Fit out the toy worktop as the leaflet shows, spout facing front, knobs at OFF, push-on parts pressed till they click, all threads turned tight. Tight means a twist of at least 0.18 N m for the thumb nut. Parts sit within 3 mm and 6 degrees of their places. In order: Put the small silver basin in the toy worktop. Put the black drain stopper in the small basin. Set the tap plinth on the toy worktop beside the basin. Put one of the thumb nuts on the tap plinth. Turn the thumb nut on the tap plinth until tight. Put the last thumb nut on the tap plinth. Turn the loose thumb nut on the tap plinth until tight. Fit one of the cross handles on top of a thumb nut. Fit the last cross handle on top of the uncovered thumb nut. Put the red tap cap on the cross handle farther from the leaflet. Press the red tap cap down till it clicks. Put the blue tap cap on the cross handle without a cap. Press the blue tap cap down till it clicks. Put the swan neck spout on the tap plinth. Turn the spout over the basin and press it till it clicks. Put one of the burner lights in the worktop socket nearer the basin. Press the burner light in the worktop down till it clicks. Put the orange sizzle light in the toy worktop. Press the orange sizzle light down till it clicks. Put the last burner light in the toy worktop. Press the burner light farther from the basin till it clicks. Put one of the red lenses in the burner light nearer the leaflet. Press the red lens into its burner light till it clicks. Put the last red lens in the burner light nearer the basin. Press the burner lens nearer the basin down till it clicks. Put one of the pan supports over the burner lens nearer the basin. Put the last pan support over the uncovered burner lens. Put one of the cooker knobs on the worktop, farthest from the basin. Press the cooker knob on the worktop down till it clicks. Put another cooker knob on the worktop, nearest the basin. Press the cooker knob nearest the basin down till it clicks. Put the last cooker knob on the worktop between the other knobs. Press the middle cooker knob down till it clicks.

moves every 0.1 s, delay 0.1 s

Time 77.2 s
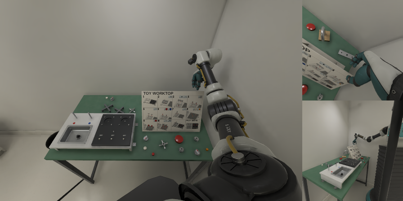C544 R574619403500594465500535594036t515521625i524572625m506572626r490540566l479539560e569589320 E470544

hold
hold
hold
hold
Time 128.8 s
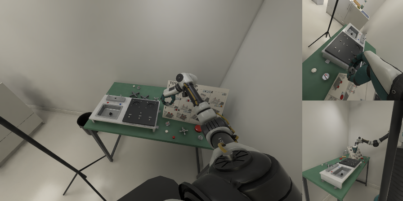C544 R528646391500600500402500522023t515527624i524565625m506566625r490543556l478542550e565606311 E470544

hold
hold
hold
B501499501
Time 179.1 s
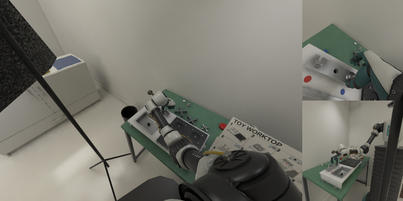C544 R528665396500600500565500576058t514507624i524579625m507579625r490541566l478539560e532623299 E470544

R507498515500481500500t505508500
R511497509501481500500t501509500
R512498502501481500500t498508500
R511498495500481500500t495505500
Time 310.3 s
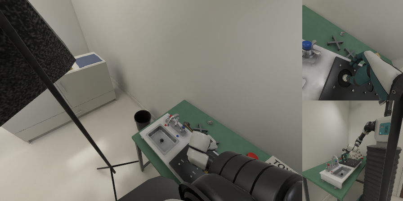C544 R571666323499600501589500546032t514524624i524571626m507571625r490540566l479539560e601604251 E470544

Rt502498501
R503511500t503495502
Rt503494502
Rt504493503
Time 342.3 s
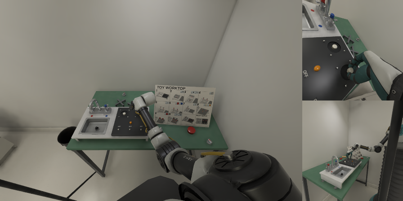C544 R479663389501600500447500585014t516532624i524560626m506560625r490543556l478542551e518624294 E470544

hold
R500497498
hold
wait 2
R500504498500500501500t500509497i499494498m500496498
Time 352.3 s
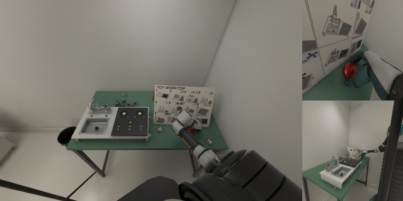C544 R573687365500600500595500530066t515507625i523588626m507588626r490540565l478539559e565627278 E470544

Rt500503500m500495500
Ri500497500m500495500
Rt500503500i500497500m500495500
Ri500497500m500495500
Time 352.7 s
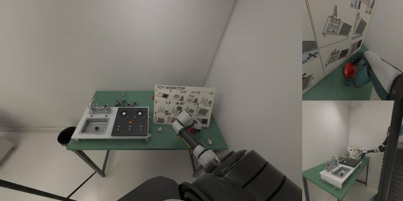C544 R573687365500600500595500530059t515510625i523585626m507582626r490540566l478539560e565627278 E470544

Rt500503500i500497500m500495500
Rt500503500i500496500m500494500
Rt500498500m500499500
Ri500496499
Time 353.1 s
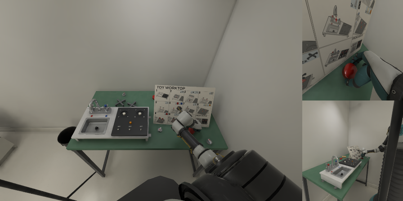C544 R573687365500600500595500530054t515510625i523581626m507578626r490540566l478539560e565627278 E470544

Ri500495499m500501499
Ri500495500
Ri500495500
Ri500501500m500499500
Rt500509499i500498499m500496499r500500499l501500499
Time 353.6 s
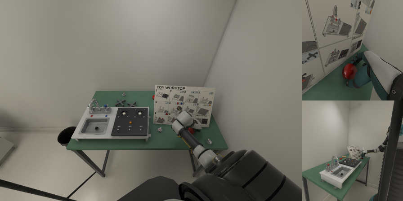C544 R573687365500600500595500530054t515508625i523576625m507578625r490540566l478539560e565627278 E470544

Rt501518498i500495499m500492498r500500497l501500497
Rt501521498i499490499m499491498
R500496499t501518498m499491498r500500497
R499492499t501520497i499487498m500488498r500500497l501500498
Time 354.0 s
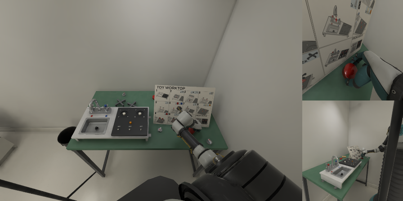C544 R573687365500600500595500530050t515512625i524577625m506576625r490540563l479540557e566627278 E470544

R497483494500498500500l501501498
R492471483500492500500r500500497l501501498
R487463471500487500500r500500497l500500498
R483462462500483500500
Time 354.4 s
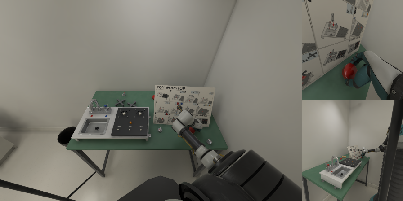C544 R571680361500600500593500536049t515511624i524575625m507575625r490540560l479540555e573625272 E470544

R481464459500482500500r500501497l500500498
R480465458499482500500
R480466459499482500500
R480467459499482500500i498489498r500501499l500501499
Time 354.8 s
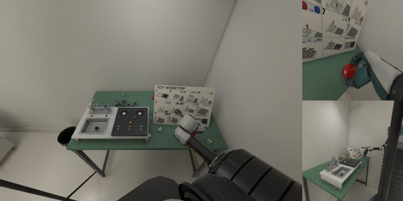C544 R564666346500600500582500557049t515511624i524575625m507575625r490541557l479540552e586618261 E470544

R482471463500483500500
R485477471499487501500
R489486482499492501500r499501499l500501499
R494493493
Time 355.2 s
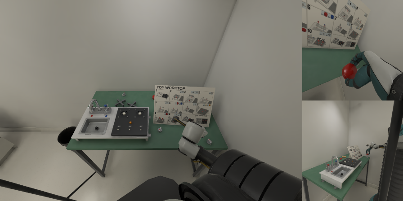C544 R559656333500600500569500572049t515511624i524575625m507575625r490542557l478541552e595610254 E470544

hold
hold
hold
hold
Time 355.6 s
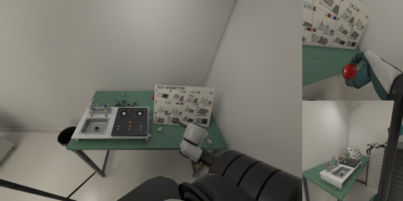C544 R558655332500600500568501573049t515511624i524575625m507575625r489542556l478542551e596610254 E470544

hold
R497499500
hold
R497500501
hold
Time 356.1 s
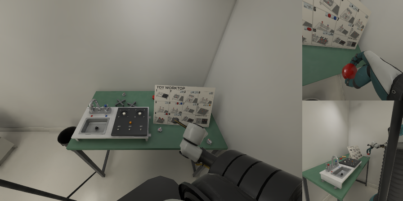C544 R558655332500600500568501573049t515511624i524575625m507575625r489542556l478542551e595610254 E470544

hold
R498499500
B501500501
B504499508
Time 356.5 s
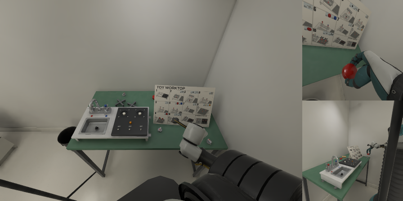C544 R558655332500600500568501573049t515511624i524575625m507575625r489542556l478542551e595610254 E470544

B512496520
B521493535
B529491549
B536490561
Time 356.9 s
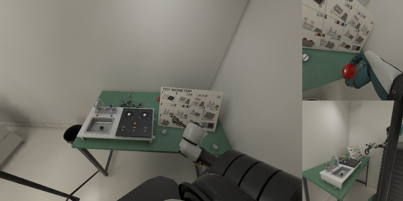C544 R557655333499600500568501573049t515511624i524575625m507575625r489542556l478542551e594611257 E470544

B541489569
B544489575
B544489576
B543489573
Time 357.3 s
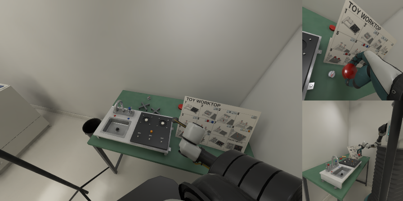C544 R557656332499600499568501573049t515511624i524575625m507575625r489542556l478542551e594611253 E470544

B540489568
B535490561
B529492550
B521494536
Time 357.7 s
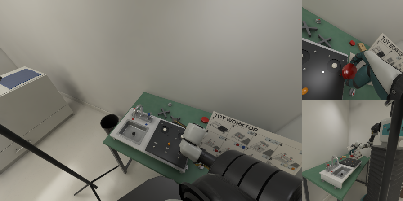C544 R558656331500600499568501573049t515511624i524575625m507575625r489542556l478542551e595611252 E470544

B513496522
hold
hold
hold
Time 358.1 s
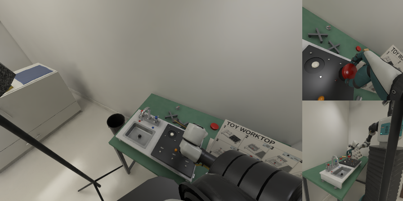C544 R558655331500600499568501573049t515511624i524575625m507575625r489542556l478542551e595610253 E470544

hold
hold
Rt502522497m499490497r500501500
hold
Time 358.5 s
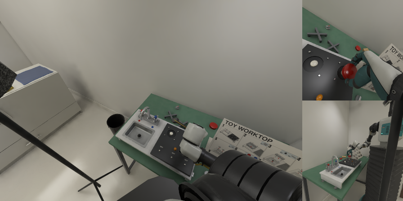C544 R558655332500600500568501573049t515511624i524575625m506575625r489542556l478542551e595611254 E470544

hold
hold
R499516502496500499500
R499531503493499498500
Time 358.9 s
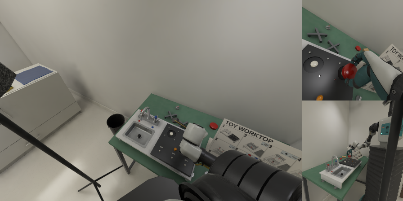C544 R558657332500600498568501573049t516511624i523575625m506575625r490543556l478542551e594612253 E470544

R498531503493499498500
R497517502496499498500
R498506503498500499500
R498501503
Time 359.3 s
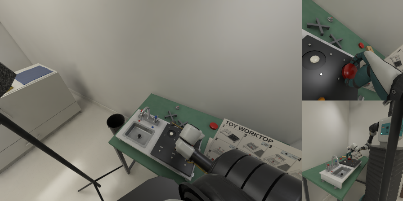C544 R558666332502600491568505574049t516511624i523575625m506575625r490543556l478542551e585620251 E470544

R499500502502500500500
R499501499504500501500
R499502497507500501500
R499501496507500502500
